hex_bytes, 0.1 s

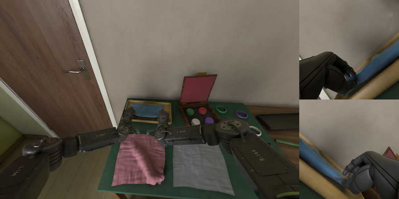R 75 573 497, 7 71 70, 7 -71 70, 7, tips 13 29 103, 20 48 106, 4 48 104, -8 34 51, -18 33 47. L -110 573 516, 7 71 70, -7 70 -71, 7, tips 13 -28 104, 20 -47 106, 5 -48 105, -8 -35 50, -18 -34 45. Base. Head 0 41. Camera 607, 0 66 75, 100 0 0

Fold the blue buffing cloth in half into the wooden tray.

8008008008008008009C98008008007F980D7FA8008008008008008008008008008008008008008008009BD800800800800800800800800800800800800800800800800800800800800
